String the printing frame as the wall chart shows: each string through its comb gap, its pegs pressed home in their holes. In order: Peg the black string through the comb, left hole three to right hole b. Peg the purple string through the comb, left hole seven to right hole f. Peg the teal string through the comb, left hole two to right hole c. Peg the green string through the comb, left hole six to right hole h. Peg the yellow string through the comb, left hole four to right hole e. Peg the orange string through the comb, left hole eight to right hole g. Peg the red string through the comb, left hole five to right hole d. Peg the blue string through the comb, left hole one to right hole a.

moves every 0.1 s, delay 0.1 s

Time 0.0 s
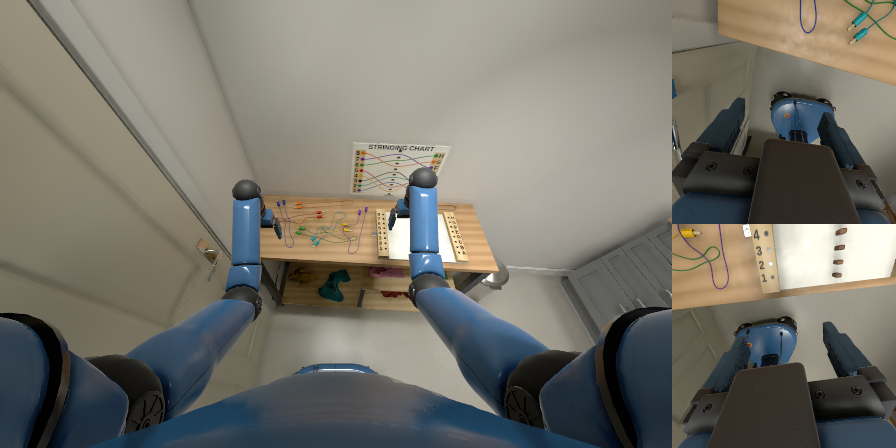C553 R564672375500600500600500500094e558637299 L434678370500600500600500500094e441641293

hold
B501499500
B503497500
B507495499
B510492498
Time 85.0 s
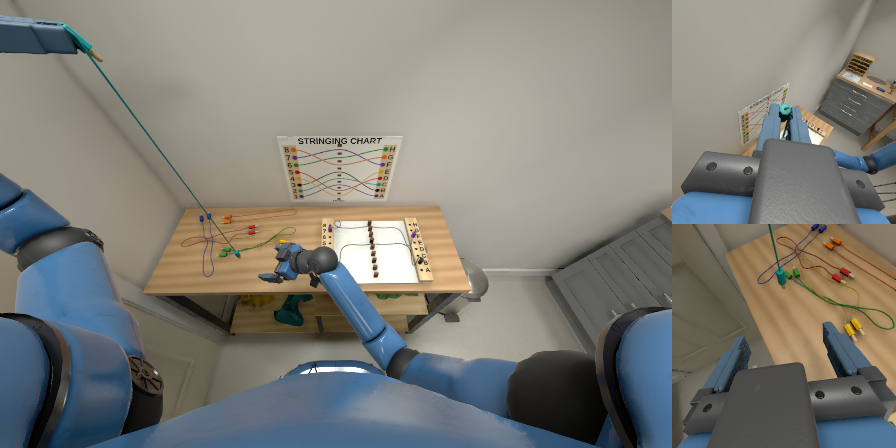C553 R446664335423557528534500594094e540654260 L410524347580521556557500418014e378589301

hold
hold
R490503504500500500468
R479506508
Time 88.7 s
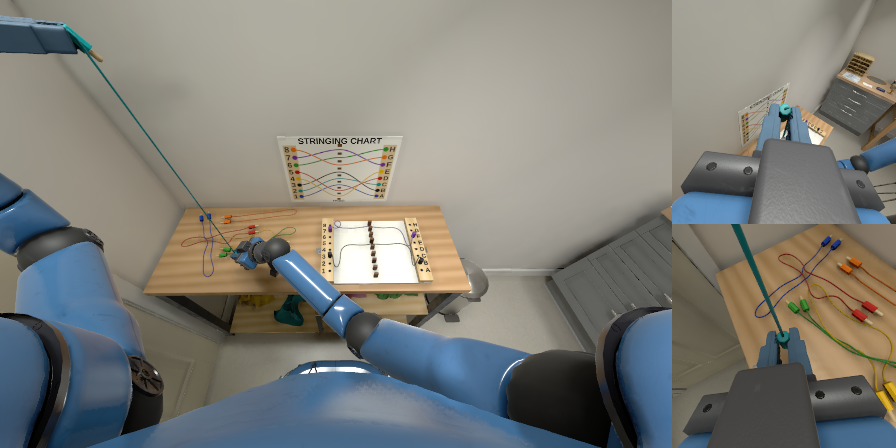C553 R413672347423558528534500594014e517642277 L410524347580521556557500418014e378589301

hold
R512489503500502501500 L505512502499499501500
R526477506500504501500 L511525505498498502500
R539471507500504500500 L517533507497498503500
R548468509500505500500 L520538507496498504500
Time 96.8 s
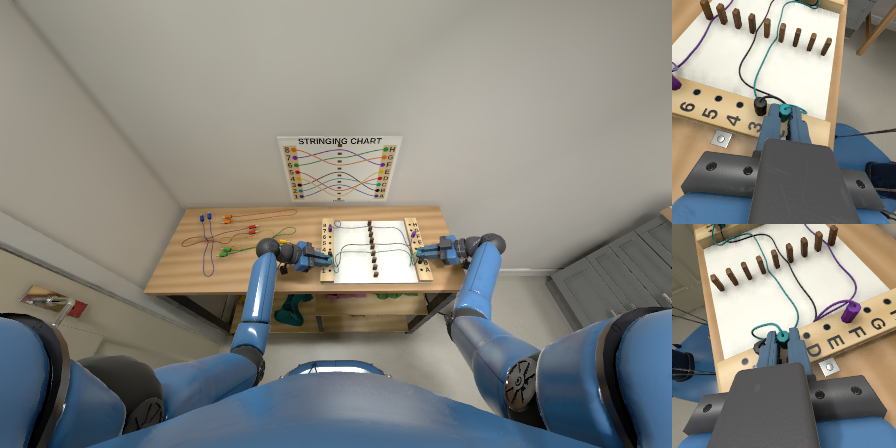C553 R579689358421558521525499597014e579645281 L494688350581557513514501401014e446654263

hold
hold
R499505500 L500505500
R499500500498500498510 L499500499498500503510
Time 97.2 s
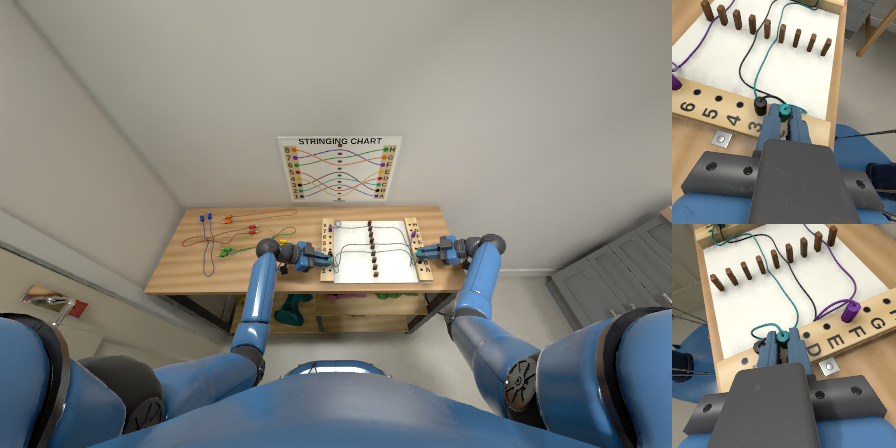C553 R578688357422559521526500597014e578645280 L494688349581558512515501401014e445654262

R499499499499500499506 L499499499498500502507
hold
hold
hold
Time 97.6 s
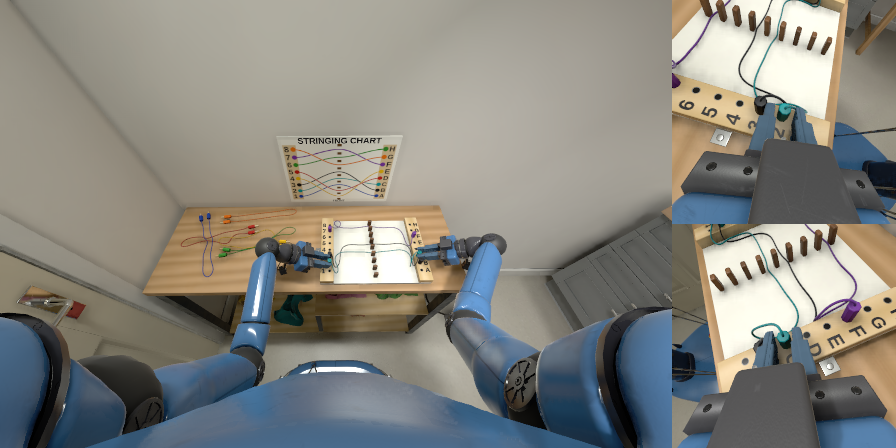C553 R578688356422559521526500597020e578645279 L493688348580559512515500401022e445654261

R500500500
R501499500 L499499500
R507493498 L492493499
R514484497 L484486498500500501500
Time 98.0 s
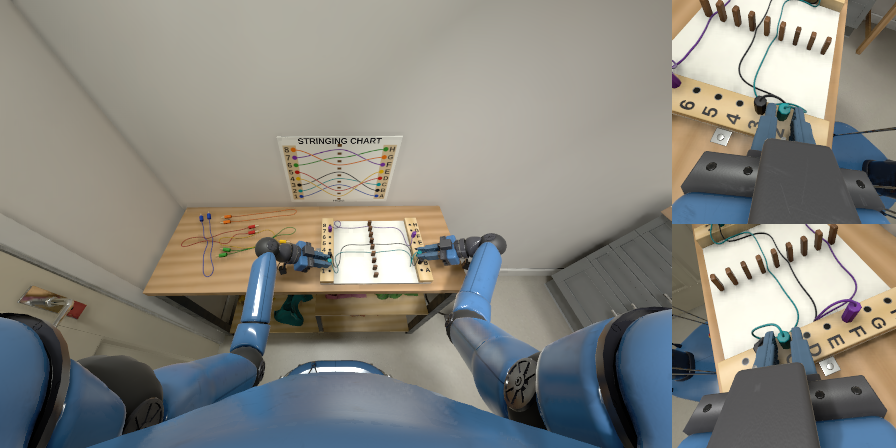C553 R580686355422559521526500597020e578645279 L491686348580559512515500401021e445654261

R517472500501503499500 L477478498500500502500
R512463504502505499500 L471471499500501504500
R496458505502507501500 L462469503499501509500
R480459504502507504500 L454472507498501512503
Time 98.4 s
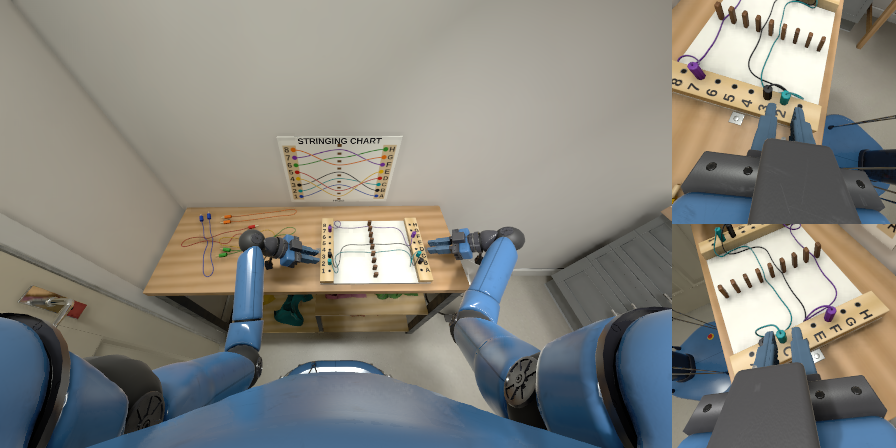C553 R582670357424558529534497594020e579645278 L476673349573567511514501401021e443654264

R470472498500505506500 L449480509498502505500
R466487493498504505500 L446490510499502495500
R460496496495507496500 L449499513502501494500
R456496501493511487500 L455504516504500500500
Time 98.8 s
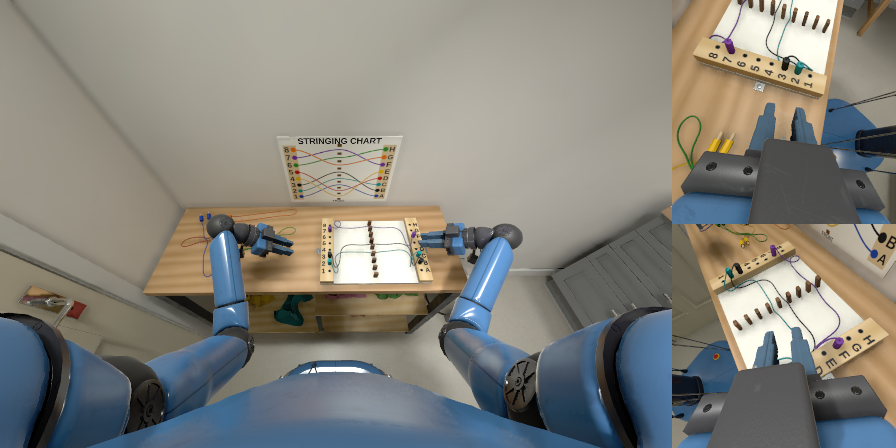C553 R568664356426559533541501591020e570650271 L456670353575565509512500401024e435650273

R454491503495514488500 L466505518503499513500
R456487503497514493500 L475503519503497525500
R465484502498511497500 L478498520503496530500
R476483501499508499500 L475493520504495531500
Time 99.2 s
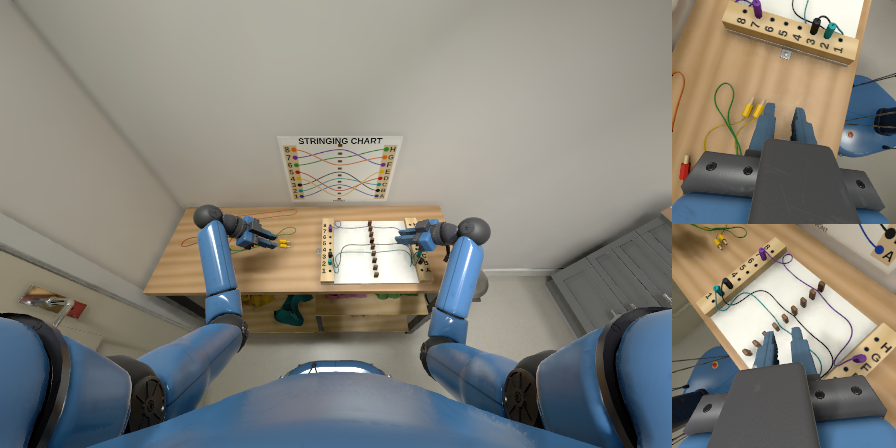C553 R549658357443571542560500580020e560653265 L441670363547587516514511402024e434648280

R487490501 L466492518504496531500
L456493515502497530500
R500499500500500500500 L450499508498498529500
R500499500 L449506501494499529500
